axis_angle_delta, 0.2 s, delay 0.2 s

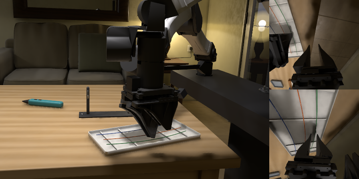R 419 123 25, 19 30 -94, -23 94 25, 18. L 425 236 98, -1 -1 -100, -20 98 -1, 28. Camera 645 825 329, -23 -94 -24, -97 23 4

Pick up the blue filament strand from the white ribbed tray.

right position: 0.0 0.0 0.0; gripper: 2.1
left position: 0.0 0.0 0.0
